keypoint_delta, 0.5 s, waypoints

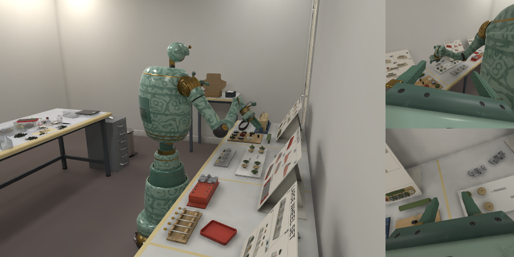R 428 520 1789, 65 71 -27, -39 1 -92, 56. L 62 312 2155, 43 7 -90, -88 25 -40, 110. Base. Camera 1469, 0 28 96, 100 1 0

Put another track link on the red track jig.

R577532369468505403402505458 L500500500 B500500500
